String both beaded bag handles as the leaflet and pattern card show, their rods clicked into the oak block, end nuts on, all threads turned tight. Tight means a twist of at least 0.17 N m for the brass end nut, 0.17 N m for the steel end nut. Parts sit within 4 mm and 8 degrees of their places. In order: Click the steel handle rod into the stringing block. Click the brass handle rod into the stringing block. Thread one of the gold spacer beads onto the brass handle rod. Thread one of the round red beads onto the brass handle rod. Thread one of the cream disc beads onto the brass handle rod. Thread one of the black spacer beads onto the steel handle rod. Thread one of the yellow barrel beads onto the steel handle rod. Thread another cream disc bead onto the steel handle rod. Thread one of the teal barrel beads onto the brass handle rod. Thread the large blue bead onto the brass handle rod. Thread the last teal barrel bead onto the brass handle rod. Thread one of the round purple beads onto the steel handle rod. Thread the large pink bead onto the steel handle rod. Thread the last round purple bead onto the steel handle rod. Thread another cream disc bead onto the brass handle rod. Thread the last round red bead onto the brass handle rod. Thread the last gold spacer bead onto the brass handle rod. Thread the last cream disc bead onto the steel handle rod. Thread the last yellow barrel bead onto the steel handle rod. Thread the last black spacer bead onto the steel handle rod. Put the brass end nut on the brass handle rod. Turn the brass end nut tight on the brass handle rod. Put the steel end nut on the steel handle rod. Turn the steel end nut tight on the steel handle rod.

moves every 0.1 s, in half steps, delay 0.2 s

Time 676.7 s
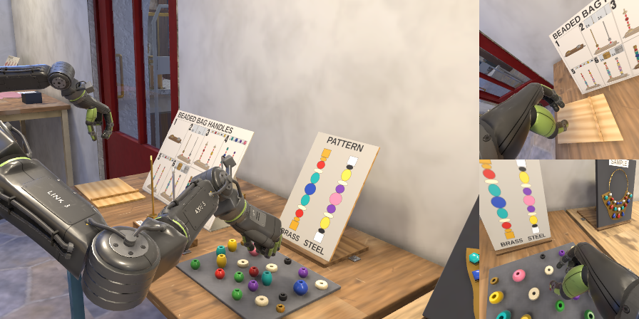C516 R513617484500588547599506489016t515525624i515568626m506543574r490541566l478539559e459580391 L390587609500600500440500420025t515473625i523433625m506434626r490460566l479461560e298543582

R485476569492494499500e524502572
R484472565492494497500e521496570
R484470559492492497500e519492564
R485468552492492497500e516488558
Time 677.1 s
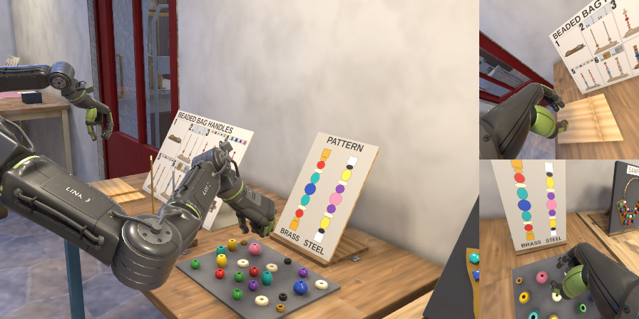C516 R510613502497592540600506494016t515525624i515568626m506543574r490541566l478539559e466582411 L390587609500600500440500420025t515473625i523433625m506434626r490460566l479461560e298543582

R486468546491494495500e513486553
R487470540493496495500e510484547
R486474532496496497500e507486539
R489476524496496497500e506488529
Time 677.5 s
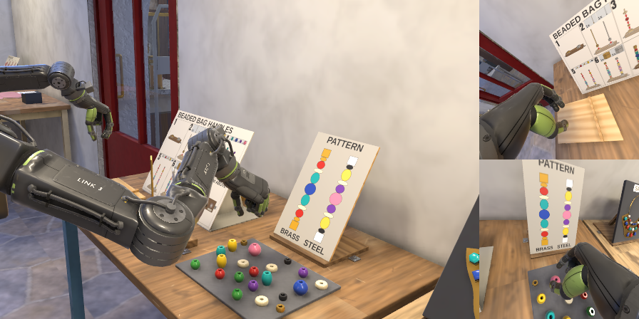C516 R507607512498594534600503498016t515525624i515568626m506543574r490541566l478539559e468580420 L390587609500600500440500420025t515473625i523433625m506434626r490460566l479461560e298543582

R492482517496496497500e505490524
R495488511e504490518
R499492504500500498500e501496510
hold
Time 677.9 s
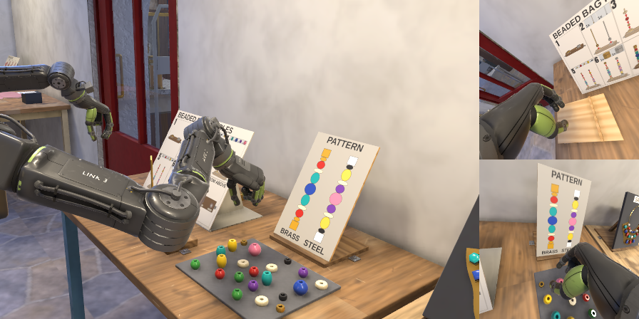C516 R505603517499595531600501501016t515525624i515568626m506543574r490541566l478539559e470577427 L390587609500600500440500420025t515473625i523433625m506434626r490460566l479461560e298543582

hold
R498504498
R498514498
R498528498
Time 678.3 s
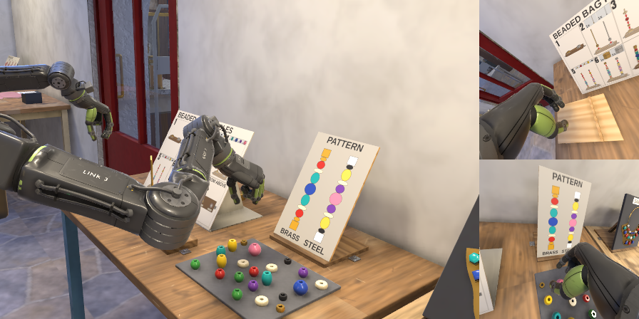C516 R505603517500595531600500500016t515525624i515568626m506543574r490541566l478539559e470577428 L390587609500600500440500420025t515473625i523433625m506434626r490460566l479461560e298543582

R498540498
R498548498
R500550498
R500548498
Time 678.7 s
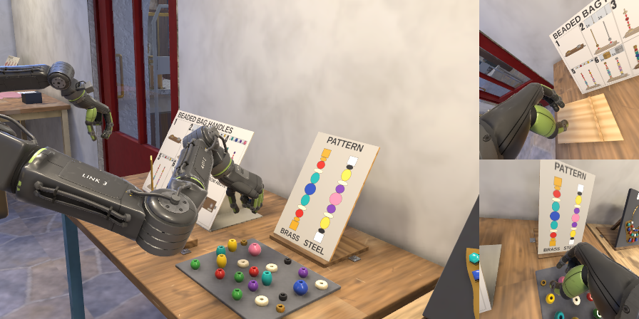C516 R505610517500595531600500500016t515525624i515568626m506543574r490541566l478539559e469580427 L390587609500600500440500420025t515473625i523433625m506434626r490460566l479461560e298543582

R498544498
R498532498
R500518498500498500500
R499506496
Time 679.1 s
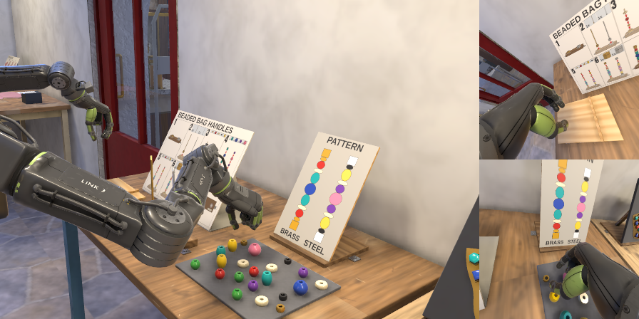C516 R505621518500595531600500500016t515525624i515568626m506543574r490541566l478539559e467584426 L390587609500600500440500420025t515473625i523433625m506434626r490460566l479461560e298543582

hold
R498498498
hold
hold
hold
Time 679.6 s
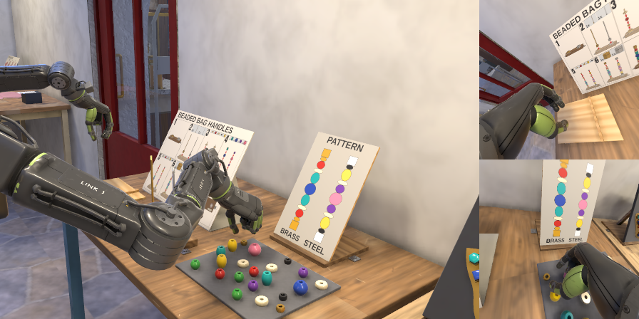C516 R505623517500595531600500501016t515525624i515568626m506543574r490541566l478539559e466585426 L390587609500600500440500420025t515473625i523433625m506434626r490460566l479461560e298543582

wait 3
R501502504
R499510508
R498522512
R498530514e496508517
R499530510e496506515
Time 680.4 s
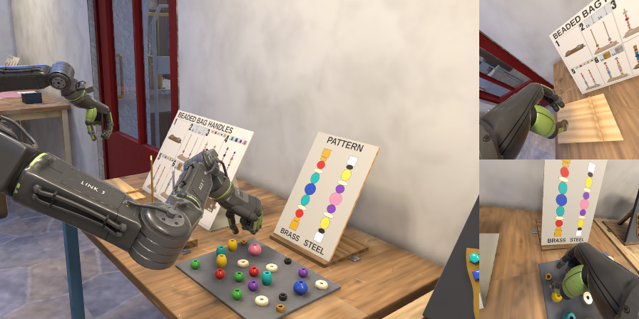C516 R505624519499595531600500501016t515525624i515568626m506543574r490541566l478539559e466586427 L390587609500600500440500420025t515473625i523433625m506434626r490460566l479461560e298543582

R501526504e495508509
R498520500
R498510498
hold
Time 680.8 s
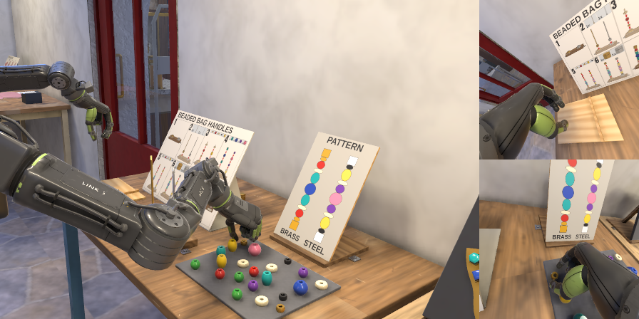C516 R505630521499595531600500501016t515525624i515568626m506543574r490541566l478539559e465587430 L390587609500600500440500420025t515473625i523433625m506434626r490460566l479461560e298543582

hold
hold
Rt500505500i500494500
hold
Rt500505500i500493500
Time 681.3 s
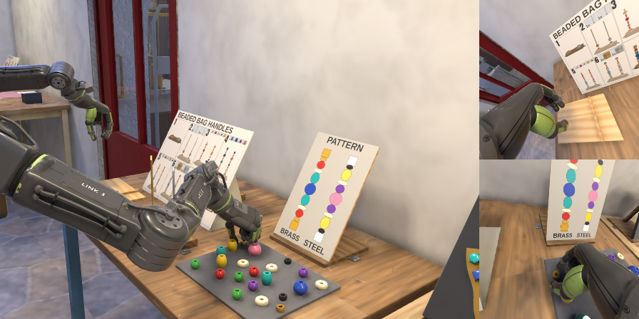C516 R505631521500595531600500501016t515525624i515568626m506543574r490541566l478539559e465588430 L390587609500600500440500420025t515473625i523433625m506434626r490460566l479461560e298543582

R498502498t500504500i501493499
Rt500504500i501493499
Rt500504500i501493500
Rt500501500i500499500
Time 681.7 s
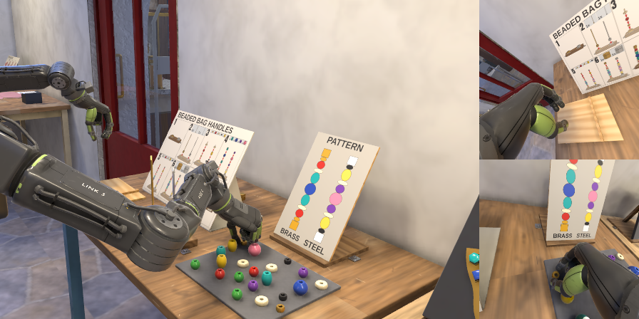C516 R505631521500595531600500501008t515530624i515562626m506543574r490541566l478539559e465588430 L390587609500600500440500420025t515473625i523433625m506434626r490460566l479461560e298543582

Rt500503499i500497498m500500499r500500499l501500499
Rm500500497r500500497l501501498
Rt501506499i501494499l501500497
Rm500500497r500500497l500500498
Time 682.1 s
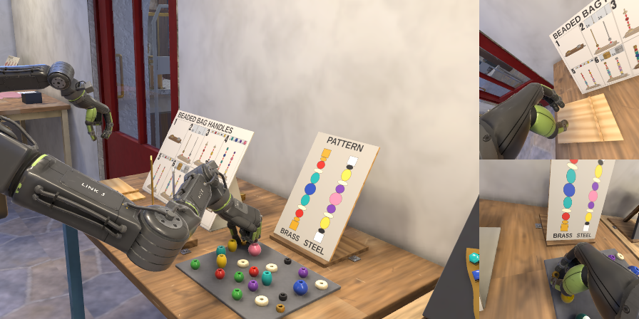C516 R505631521500595531600500501005t515531625i516559626m506543574r490541566l479539559e465588430 L390587609500600500440500420025t515473625i523433625m506434626r490460566l479461560e298543582

R500504498
hold
Rt500506499m500500499l500501499
hold
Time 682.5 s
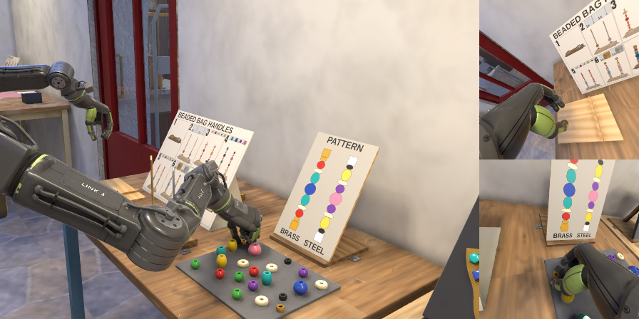C516 R505631521500595531600500501004t515532625i516558626m506544570r490541562l479539556e465588430 L390587609500600500440500420025t515473625i523433625m506434626r490460566l479461560e298543582

hold
R499498496t500505499
R499492496i500496499
R500484498
R498478498
R498484498t501504499m500500501l501500501
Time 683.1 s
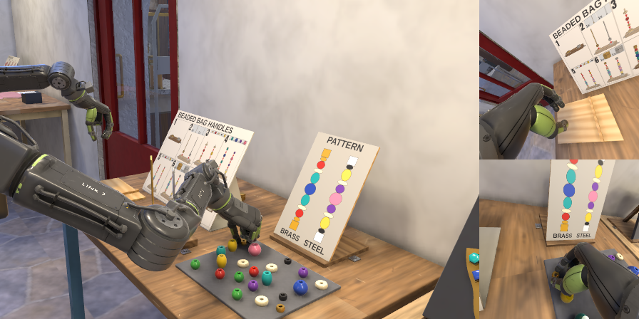C516 R505631521499595531600500501004t515532625i516559626m506544569r490541562l478540556e465588430 L390587609500600500440500420025t515473625i523433625m506434626r490460566l479461560e298543582

Rr500500501
hold
R500498498t500504499
R500496498
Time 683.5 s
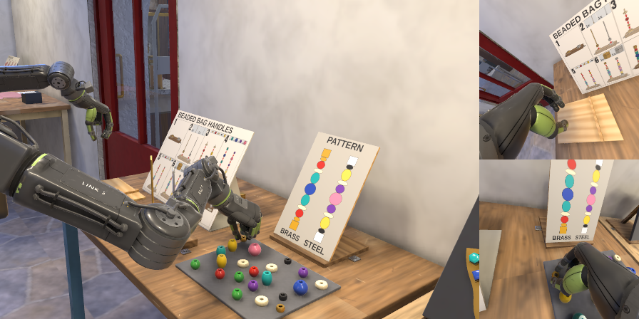C516 R505628521500595531600500501004t515532625i516559626m506544570r490541562l479540556e465587430 L390587609500600500440500420025t515473625i523433625m506434626r490460566l479461560e298543582

R500490498
R498478498
R488460502
R474444505
R457430512
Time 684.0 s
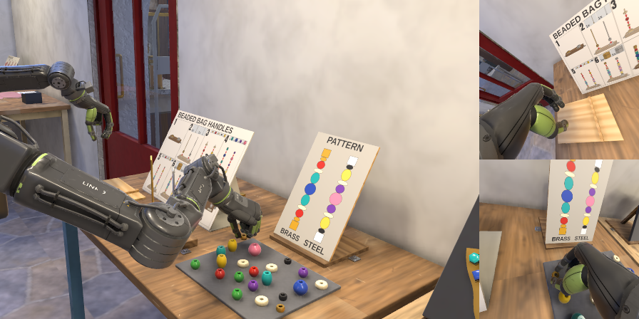C516 R504626521500595531600500501004t515532625i516559626m506544570r490541563l479540557e466586430 L390587609500600500440500420025t515473625i523433625m506434626r490460566l479461560e298543582

R444422516e509476525
R438418516
R436418517
R434420519
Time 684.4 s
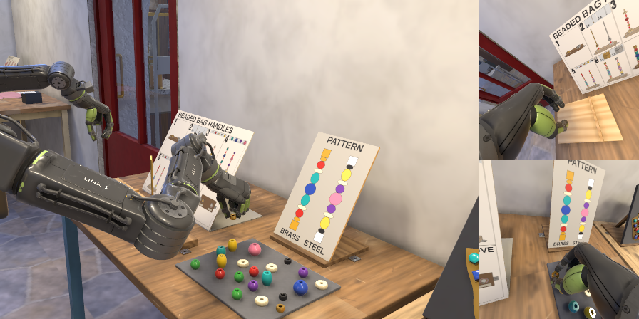C516 R496612524500595531600500501004t515532625i516559626m506544570r490541563l479540557e467583433 L390587609500600500440500420025t515473625i523433625m506434626r490460566l479461560e298543582

R432426519
R424436522
R418446523e494474561
R410452524e498456561
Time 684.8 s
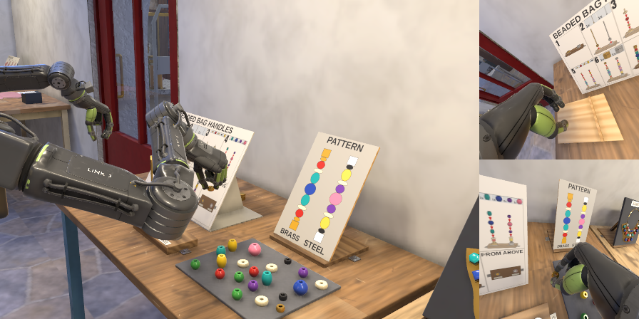C516 R481595528500595531600500501004t515532625i516559626m506544570r490541563l479540557e468578442 L390587609500600500440500420025t515473625i523433625m506434626r490460566l479461560e298543582

R408458524e498442559
R407460527e498420559
R413462526e495404555
R425468524e487414552
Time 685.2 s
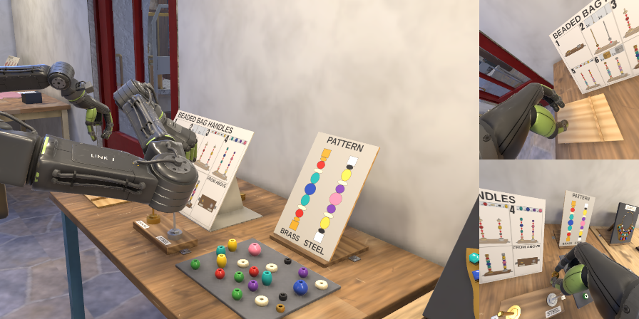C516 R462584534500595531600500501004t515532625i516559626m506544570r490541563l479540557e467569455 L390587609500600500440500420025t515473625i523433625m506434626r490460566l479461560e298543582

R439474524e480438547
R464486521e484462532
R486494514e490478517 Le502492500
R497498504
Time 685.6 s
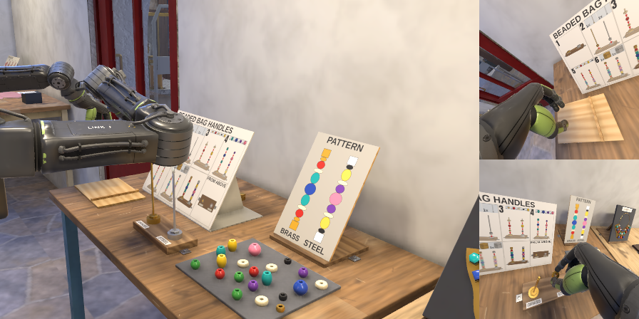C516 R445578540500595531600500501004t515532625i516559626m506544570r490541563l479540557e464552466 L389587609500600500440500420025t515473625i523433625m506434626r490460566l479461560e298543582

R500496500500500500500
hold
hold
hold
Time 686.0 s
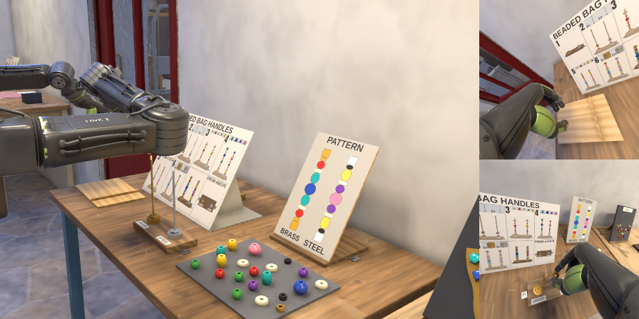C516 R443577543500595531600500501004t515532625i516559626m506544570r490541563l479540557e463549469 L390587609500600500440500420025t515473625i523433625m506434626r490460566l479461560e298542582

hold
hold
R499498506e497490504
R498498516e493486511
R498498516e491484511 Le504504501
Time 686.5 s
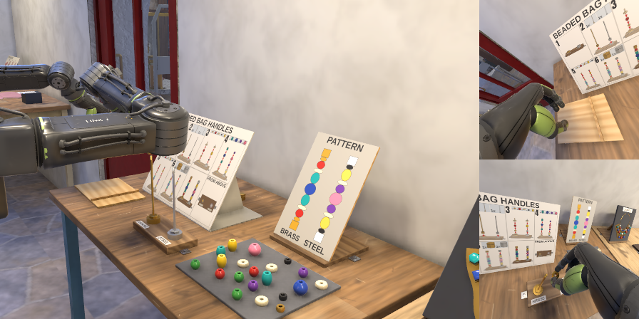C516 R443577543500595531600500501004t515532625i516559626m506544570r490541563l479540557e463549469 L390587609500600500440500420025t515473625i523433625m506434626r490460566l479461560e298542582

R498502512e493484509
R499506506e497490504
R500506502e498492502
R500508500e500492500
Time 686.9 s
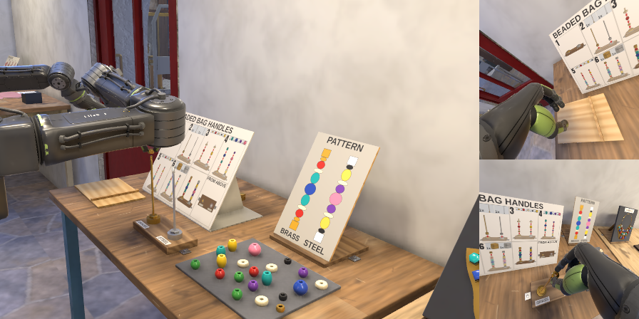C516 R442578547500595530600500501004t515532625i516559626m506544570r490541563l479540557e462546471 L390587609500600500440500420025t515473625i523433625m506434626r490460566l479461560e298542582

R500510498e500488498
R499510496e500486498
R499508496e500494500
Re500494500
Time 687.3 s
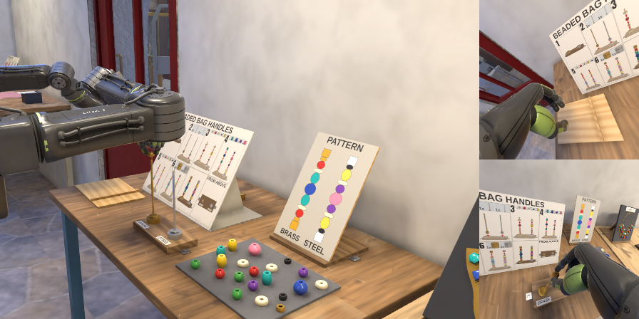C516 R442581547500595531600500501004t515532625i516559626m506544570r490541563l479540557e462543470 L390587609500600500440500420025t515473625i523433625m506434626r490460566l479461560e298543582

hold
hold
hold
hold
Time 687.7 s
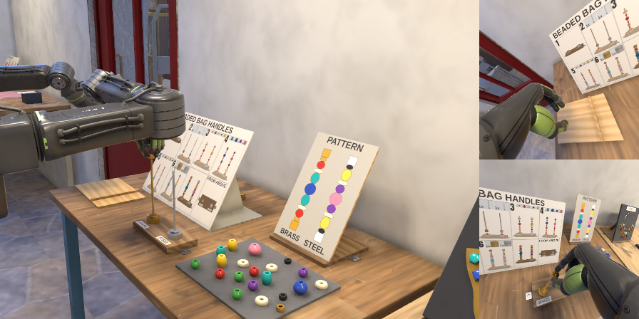C516 R442582547500595531600500501004t515532625i516559626m506544570r490541563l479540557e462542470 L390587609500600500440500420025t515473625i523433625m506434626r490460566l479461560e298542582

hold
R499506496
R499518496e500498500
R499534496e500496500
R500546498e500506500
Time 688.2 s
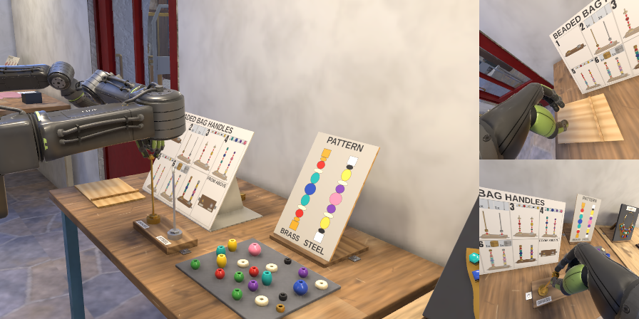C516 R442584547500595531600500501004t515532625i516559626m506544570r490541563l479540557e462542470 L390587609500600500440500420025t515473625i523433625m506434626r490460566l479461560e298542582

R500554498
R499556496t500504499
R499556496i500499500
R499558496
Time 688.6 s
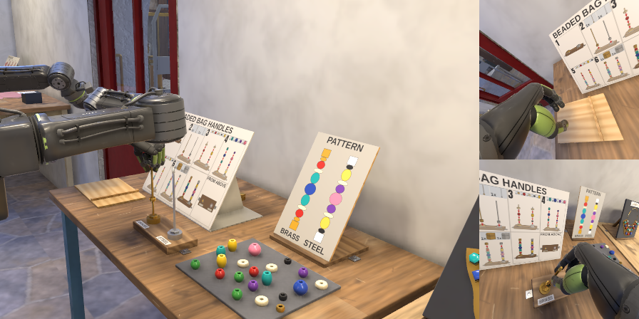C516 R442595547500595531600500501000t515536624i516555625m506544570r490541563l479540557e462546470 L390587609500600500440500420025t515473625i523433625m506434626r490460566l479461560e298543582

R499558496
R500556498i500498499e496528503
R500556498e495530505
R500554498e494538503
